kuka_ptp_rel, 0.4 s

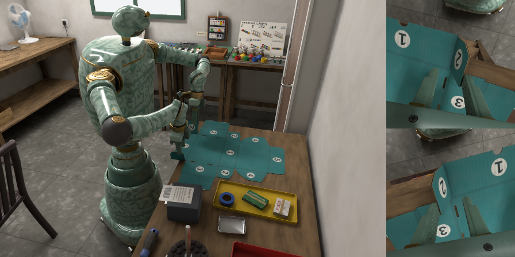R joints 92 58 -100 129 106 -84 97, 372 -190 80, -1 18 -98, 2 98 18, 36. L joints 80 33 -85 122 105 -99 117, 375 60 80, -1 -19 -98, 1 98 -19, 36. Torso joints 303. Base. Camera 663 -1121 794, -21 82 -53, 97 24 0

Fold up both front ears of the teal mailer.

R: PTP_REL {A1 -2.56, A2 -4.90, A3 1.96, A4 -0.85, A5 -2.79, A6 4.92, A7 1.90}
R: GRIP(35.6)
L: PTP_REL {A1 -2.89, A2 -5.41, A3 2.25, A4 -3.11, A5 -3.33, A6 2.53, A7 0.36}
L: GRIP(35.7)
